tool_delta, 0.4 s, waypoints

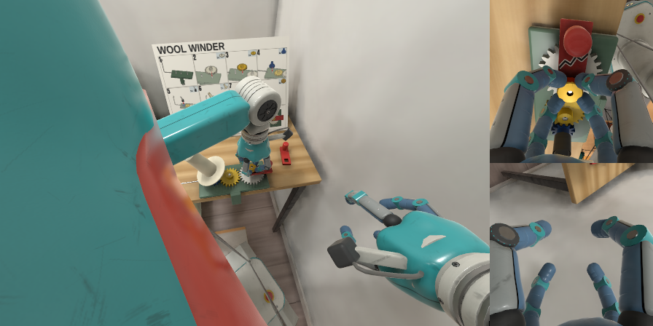R 187 252 78, 10 76 64, 78 -46 43, 56, tips 0 -35 123, 34 0 123, 0 34 123, -34 0 123. L 22 391 269, 0 100 -1, 88 0 -48, 19, tips 0 14 121, 16 0 121, 0 -18 122, -17 0 121. Base. Head 54 54. Camera 1206, 0 81 59, 100 0 0

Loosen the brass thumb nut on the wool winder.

R501500500500500500501t500500500i500500500m500500500r500500500 L500494501501501459485t500471477i459498457m499544453r542498456 B500500500
